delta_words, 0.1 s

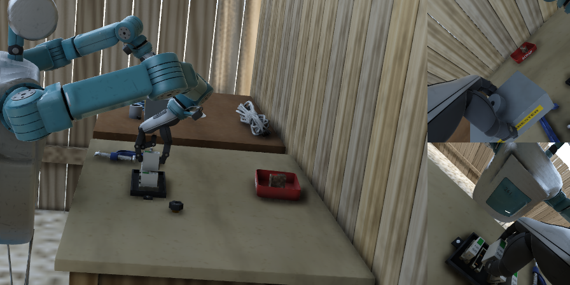R -110 543 1835, 0 100 -1, -100 -1 -9, 27, tips 15 16 124, 15 73 125, 6 44 63. L -122 438 2146, 0 100 0, -100 0 -9, 75, tips 16 -2 125, 21 -92 126, 4 -92 125. Camera 1511, 3 25 97, 99 -11 0

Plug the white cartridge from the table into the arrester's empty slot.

R down 22 tipaway 0 close 15t501512498i501489498m500500500 L up 1 close 15t501465496i499522499m500513499
